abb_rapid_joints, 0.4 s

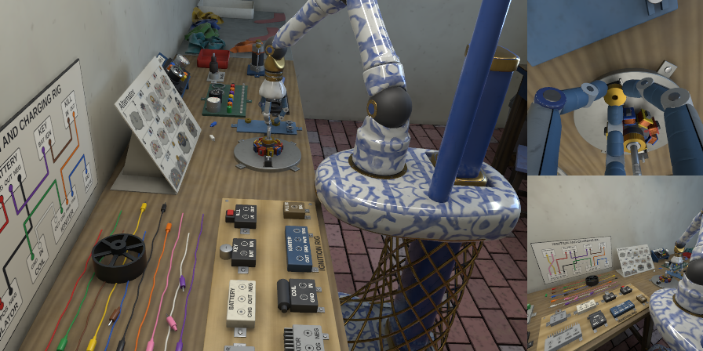R joints 71 37 25 105 -22 43 -164, 345 -361 78, 0 -1 -100, -64 77 -1, 20, tips 0 -18 145, 16 8 146, -15 9 145. Torso joints 583. Base. Camera 413 1113 743, -3 -86 -52, -100 0 5
MoveAbsJ [70.6,36.7,24.7,105.0,-22.2,42.8,-163.7], vmax, fine, tool0;
g_MoveTo 19.6;
Set_thumb [0.0,-18.1,145.4];
Set_index [15.7,8.5,145.7];
Set_middle [-15.0,8.8,145.1];
Set_torso [583.0];
Set_base [0.0,0.0,0.0];

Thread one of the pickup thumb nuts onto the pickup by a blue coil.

MoveAbsJ [79.4,38.8,39.9,107.7,-34.7,46.2,-171.6], vmax, fine, tool0;
g_MoveTo 4.6;
Set_thumb [0.0,-9.1,141.2];
Set_index [3.8,2.5,140.2];
Set_middle [-3.7,2.0,139.2];
Set_torso [583.9];
Set_base [0.0,0.1,0.0];
